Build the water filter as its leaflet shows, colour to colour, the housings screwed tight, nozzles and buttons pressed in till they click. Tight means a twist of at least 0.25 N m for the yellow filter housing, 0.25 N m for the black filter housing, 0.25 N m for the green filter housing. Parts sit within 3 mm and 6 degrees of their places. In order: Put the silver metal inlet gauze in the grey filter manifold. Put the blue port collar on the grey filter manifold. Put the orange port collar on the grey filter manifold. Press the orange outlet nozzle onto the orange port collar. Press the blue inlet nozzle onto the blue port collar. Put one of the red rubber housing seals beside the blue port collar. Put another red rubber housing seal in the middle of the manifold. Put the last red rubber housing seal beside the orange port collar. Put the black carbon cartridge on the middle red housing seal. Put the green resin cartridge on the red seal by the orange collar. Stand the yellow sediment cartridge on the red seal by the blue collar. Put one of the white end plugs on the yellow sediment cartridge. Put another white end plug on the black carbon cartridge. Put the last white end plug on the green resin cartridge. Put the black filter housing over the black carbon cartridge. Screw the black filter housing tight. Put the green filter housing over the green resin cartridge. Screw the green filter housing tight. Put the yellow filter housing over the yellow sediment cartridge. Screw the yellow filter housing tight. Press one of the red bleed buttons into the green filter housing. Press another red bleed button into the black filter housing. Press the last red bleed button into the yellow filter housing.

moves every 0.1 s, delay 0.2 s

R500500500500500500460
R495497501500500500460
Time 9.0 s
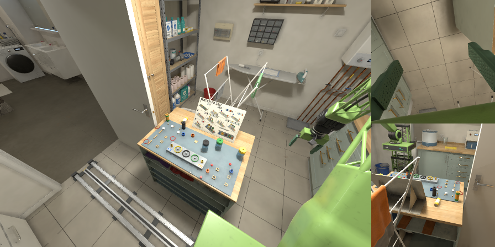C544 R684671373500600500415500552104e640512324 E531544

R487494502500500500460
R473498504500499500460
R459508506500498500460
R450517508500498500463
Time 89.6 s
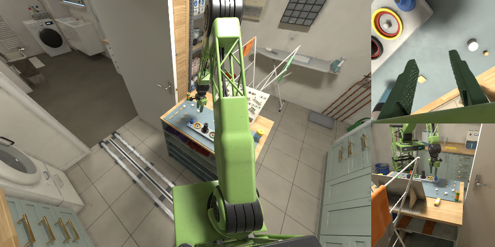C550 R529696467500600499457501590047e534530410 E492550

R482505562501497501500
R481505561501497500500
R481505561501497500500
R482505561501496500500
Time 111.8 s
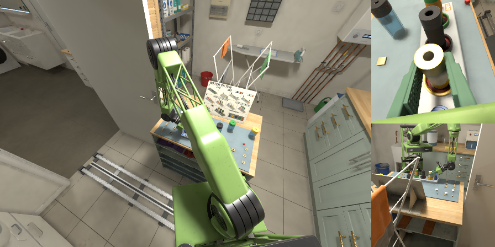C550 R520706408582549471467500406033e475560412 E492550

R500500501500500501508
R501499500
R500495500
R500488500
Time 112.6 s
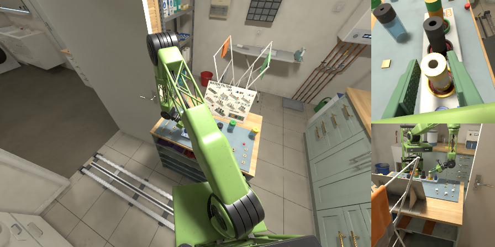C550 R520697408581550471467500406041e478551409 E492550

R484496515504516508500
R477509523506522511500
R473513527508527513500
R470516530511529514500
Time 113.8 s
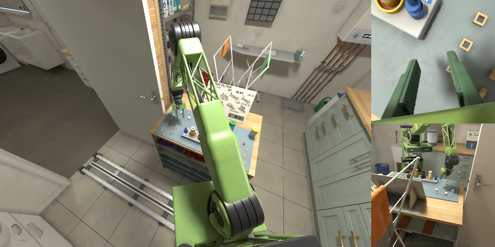C550 R489707443507592461401501485041e501547415 E492550

R475516539518529500500
R477515538517528498500
R479514535516527496500
R483511529513522496500
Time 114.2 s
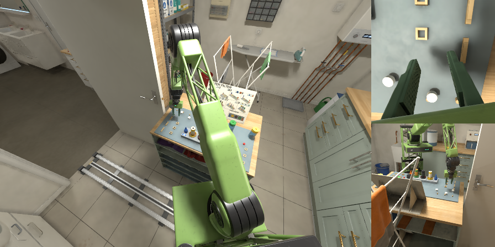C550 R478714460496599484404501528041e498550416 E492550

R486508523510517496500
R492505514506511497500
R497503505503504499500
hold
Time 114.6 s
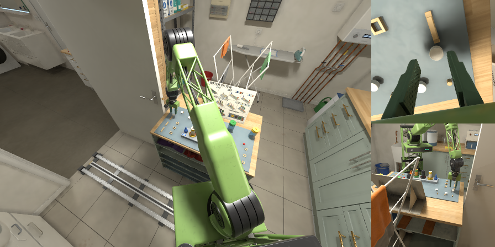C550 R473717469500600499414501552041e493553416 E492550

hold
hold
hold
R500510500500500500497
R500519500
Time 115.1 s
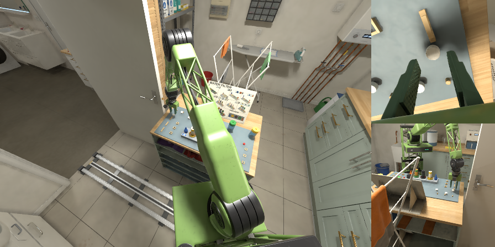C550 R473717470500600500415500552041e493553416 E492550

R500523500
R500519499
R500512499
hold
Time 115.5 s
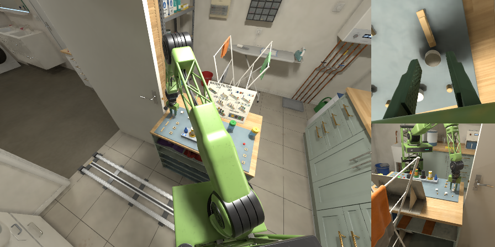C550 R473725469500600500415500552038e491560419 E492550

hold
hold
R500500500500500500462
R500500500
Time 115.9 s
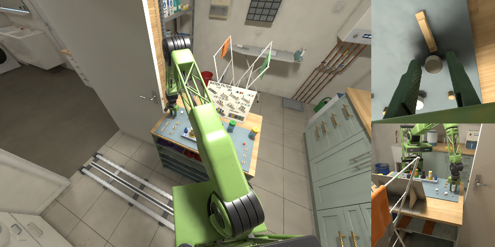C550 R473727469500600500415500552038e491561419 E492550

hold
hold
hold
hold
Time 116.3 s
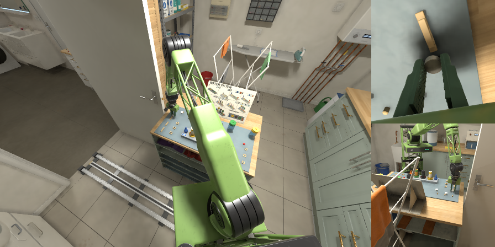C550 R473727469500600500415500552022e491561419 E492550

R500498500
R500488500
R502476498
R509466488
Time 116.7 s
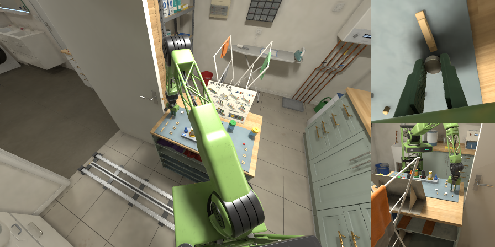C550 R473725469500600500415500552022e492559418 E492550

R517463476
R525467466
R530475459
R533482455
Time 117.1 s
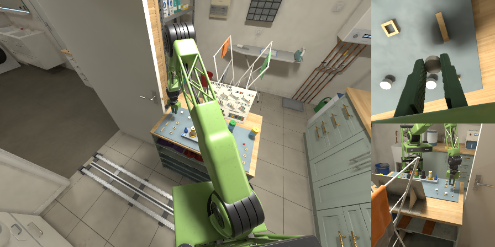C550 R479710460500600501415499552022e496543412 E492550

R534484454
R534485454
R534487454
R534487454
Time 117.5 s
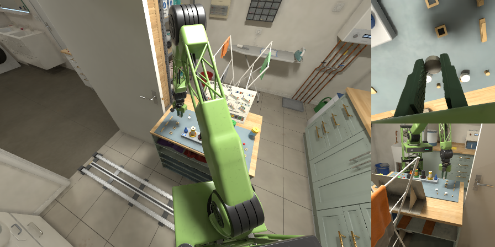C550 R494703441500600501415499552022e505530405 E492550

R534486454
R534486454
R531487457
R525490465
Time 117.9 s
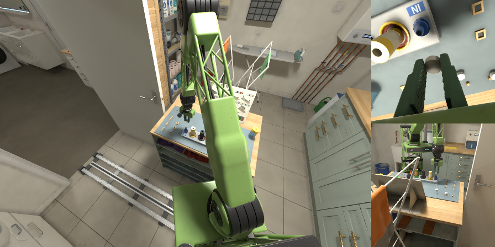C550 R508697421500600501415499552022e514520399 E492550

R519493475
R510497486
hold
hold
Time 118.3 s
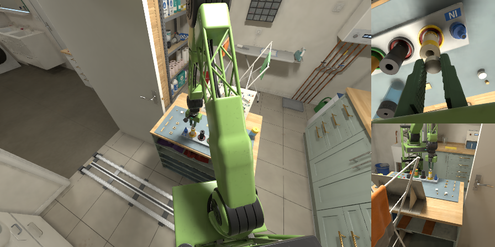C550 R516694409500600500415500552022e519516396 E492550

hold
R500506500
R500512500
R500513501
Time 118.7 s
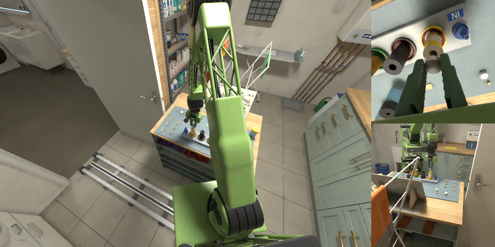C550 R516695409500600500415500552022e519516397 E492550

R500510500
R500508499
R500509500
hold
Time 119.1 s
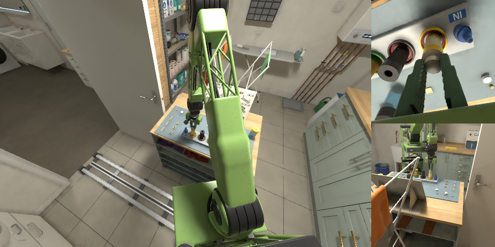C550 R516699409500600500415500552022e518521400 E492550

hold
hold
hold
R500500500500500500516
hold
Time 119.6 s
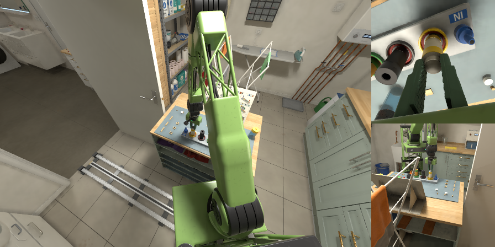C550 R516700409500600500415500552022e518522401 E492550

R500498500
R500496500
R500488500
R499480504500501500500
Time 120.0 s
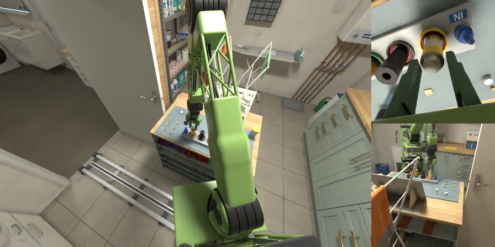C550 R516700409500600500415500552038e518521401 E492550

R494484517500505500500
R488495533500509500500
R483506548500512500500
R481511554500514500500
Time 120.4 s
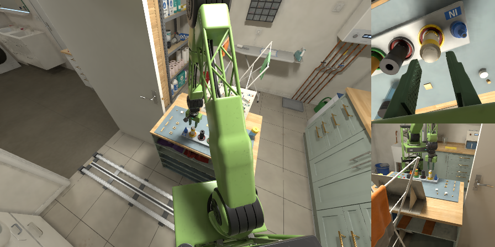C550 R514694415500600500417500556038e518517397 E492550

R480515558500515500500
R479516558501515500500
R479516558501515500500
R480516558501515500500
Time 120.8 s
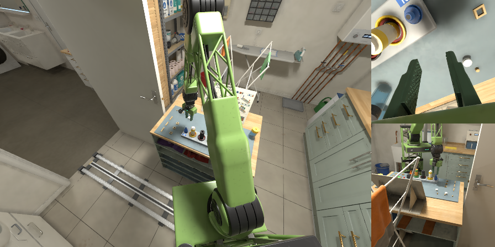C550 R505700441500600499433501574038e514527404 E492550

R480517558501515500500
R480517556501515500500
R482519552501513500500
R485522545501511501500
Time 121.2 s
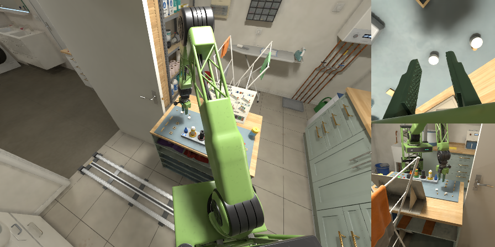C550 R497707465501600499451501587038e510541414 E492550

R490524528501507501500
R496522512501503500500
R499514503501501500500
hold
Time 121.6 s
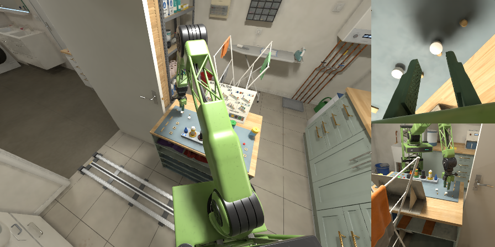C550 R493715478500600499461501592038e507554420 E492550

hold
hold
R500510499
R500519499
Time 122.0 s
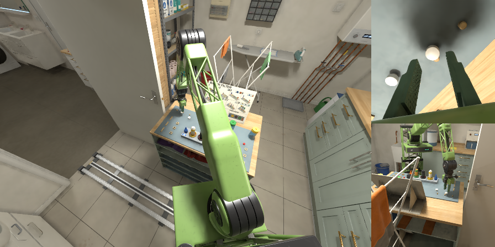C550 R493717478500600500462500592038e507555421 E492550

R500523500
R500519500
R500511500
R500504500
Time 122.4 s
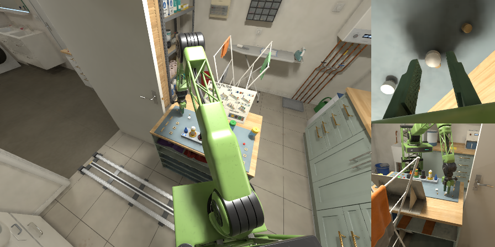C550 R493725478500600500462500592038e506561424 E492550

hold
hold
R500500500500500500462
hold
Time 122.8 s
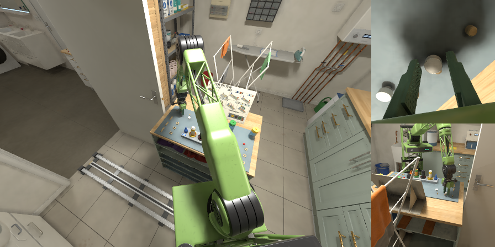C550 R493727478500600500462500592038e506562424 E492550

hold
hold
hold
hold
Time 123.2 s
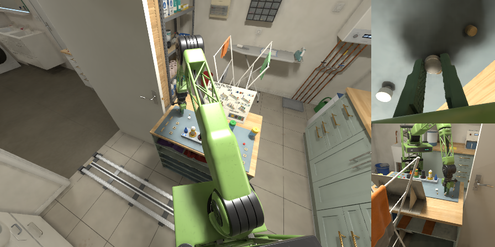C550 R493727478500600500462500592022e506562424 E492550

R500498500
R500488500
R502476497
R508466486
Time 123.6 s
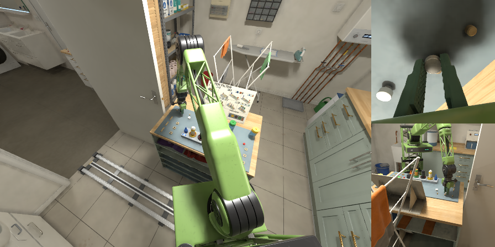C550 R493723478500600500461500592022e506560423 E492550

R514463474
R520468462
R525477454
R527484451
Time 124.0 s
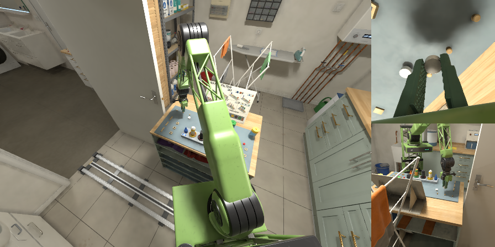C550 R498710468500600501461499592022e510544416 E492550

R527487449
R527488449
R528488449
R528488449
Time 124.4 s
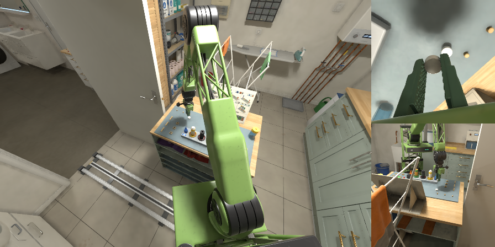C550 R509704446500600501461499592022e517532409 E492550

R527488449
R527488449
R528489449
R527489450
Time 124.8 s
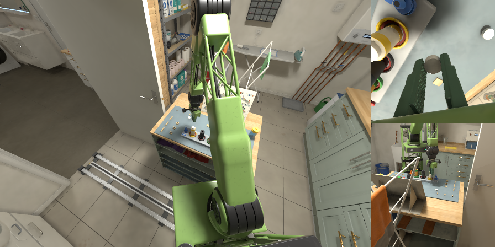C550 R521699424500600501461499592022e525522403 E492550

R525490453
R520491462
R515493472
R508497485
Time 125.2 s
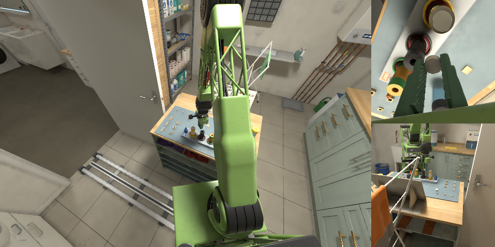C550 R531695405500600501462499592022e532516398 E492550

hold
hold
hold
R501506500
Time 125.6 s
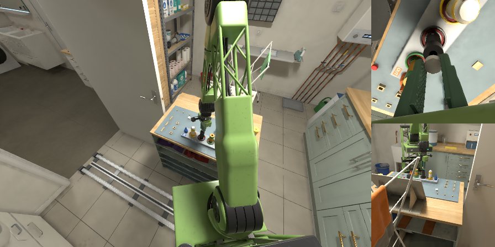C550 R534694401500600500461500592022e534515397 E492550

R501511500
R500513501
R500510500
R500509500
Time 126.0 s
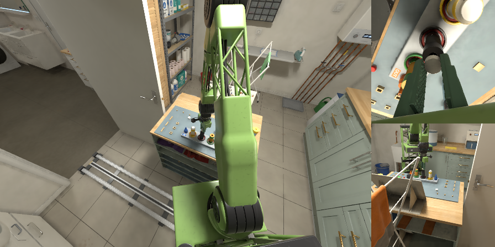C550 R534697401500600500462500592022e534518401 E492550

R500508500
R500505500
hold
hold
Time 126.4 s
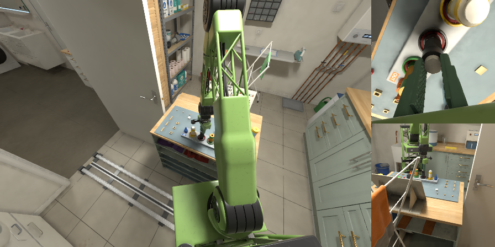C550 R534700401500600500462500592022e534521403 E492550

hold
R500500500500500500515
R500499500
R500498500
R500496500
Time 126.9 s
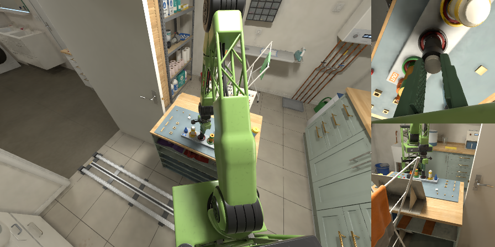C550 R534700401500600500461500592032e534521403 E492550

R499487502
R498478506
R492479519500498500500
R486490535500496500500
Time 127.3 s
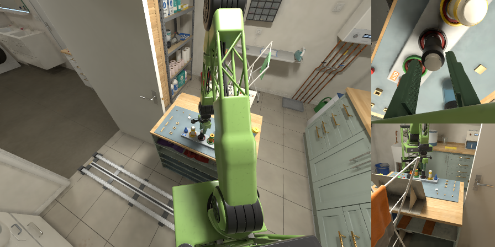C550 R533695402500600500462500592037e534516399 E492550

R481504548500495500500
R479513553500495500500
R478519556500494500500
R477521557500494500500
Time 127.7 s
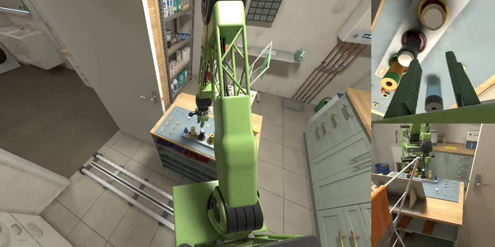C550 R527694418500600500456500590037e529518400 E492550

R477522556501494500500
R478523555501494500500
R479526553501495500500
R481528548501495500500
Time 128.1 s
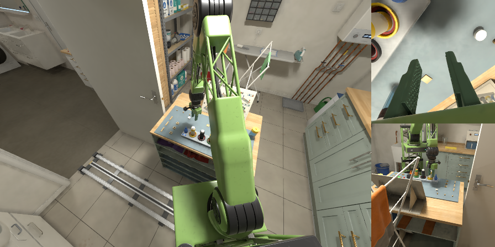C550 R517704445500600500448501585037e522531409 E492550

R487529533
R494526518501498501500
R498516507
R500505502500500500500
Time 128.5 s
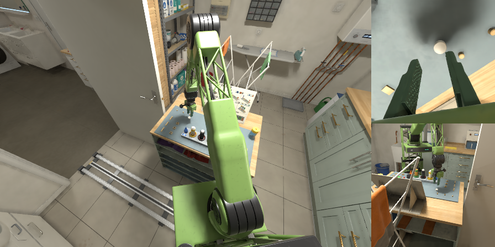C550 R511715459500600500444501583037e518545418 E492550

hold
R500500499
hold
hold
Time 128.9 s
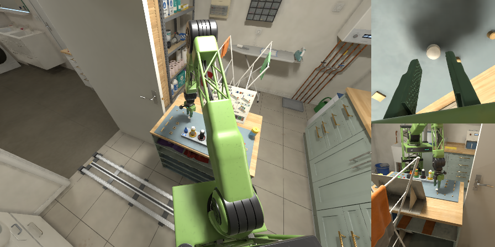C550 R511717460500600500443500582037e518546419 E492550

R499510500
R499519500
R499523501
R500519501
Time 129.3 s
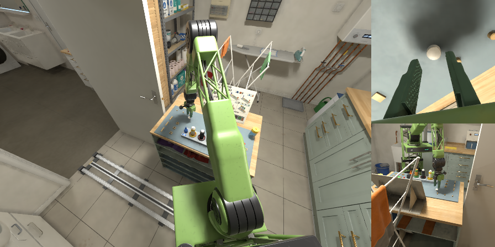C550 R510720460500600500443500582037e518550421 E492550

R500511500
hold
hold
hold
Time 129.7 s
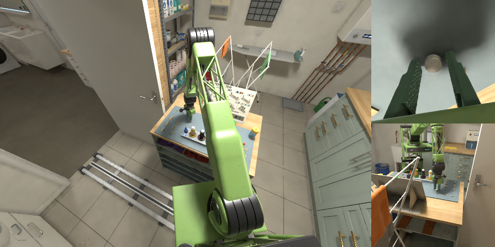C550 R510727460500600500443500582037e517554423 E492550

R500501500500500500463
hold
hold
hold
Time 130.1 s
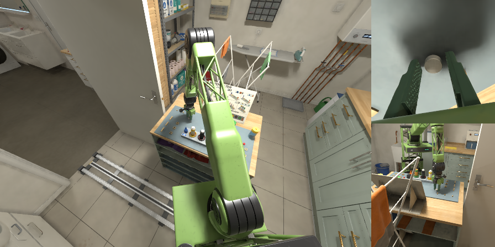C550 R510727460500600500443500582034e517554423 E492550

hold
hold
R500497500
R499486500
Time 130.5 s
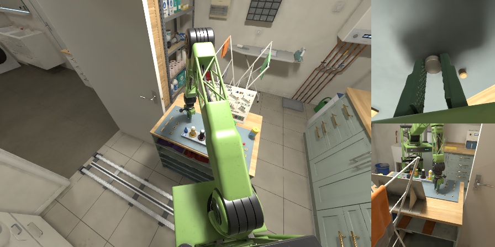C550 R510727460500600500443500582022e517554423 E492550

R498472500
R491457501
R482448503
R471447503
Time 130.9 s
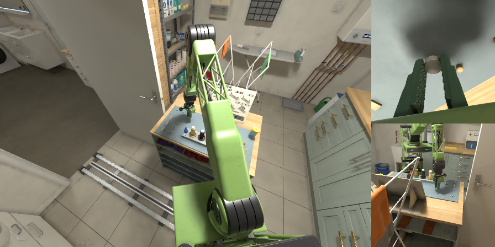C550 R510718460500600500443500582022e517545418 E492550

R465452504
R468462504
R476473503
R488486502
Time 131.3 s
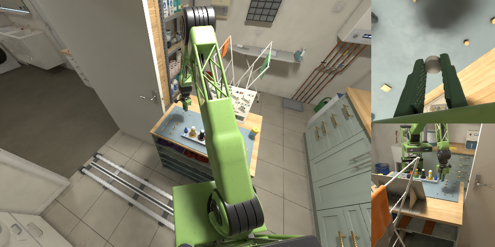C550 R497697462500600500443500582022e510531407 E492550

R496496501
hold
hold
B499499500
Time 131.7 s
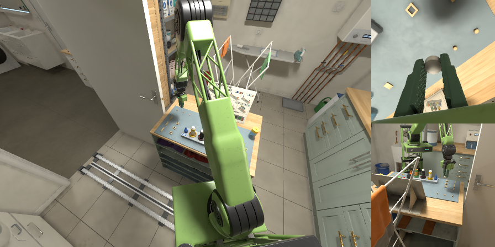C550 R492692462500600500443500582022e508529405 E492550

B497496501
B493490504
B489482506
B484475508
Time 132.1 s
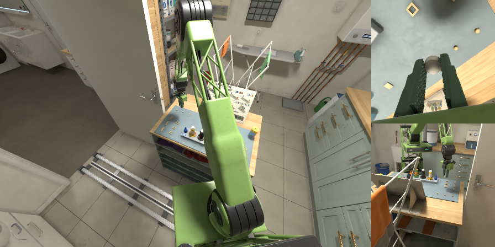C550 R493692462500600500443500582022e508529405 E492550

B478469510
B474463513
B470457515
B466453515
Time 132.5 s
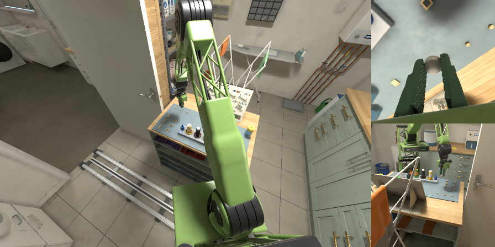C550 R493692462500600500443500582022e507529406 E492550

B463450517
B461447518
B458446519
B455445519
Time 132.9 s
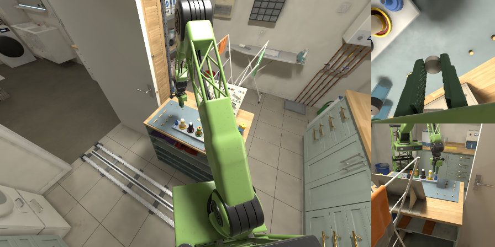C550 R493692462500600500443500582022e506529407 E492550

B455445520
B455446519
B455449518
B456452518
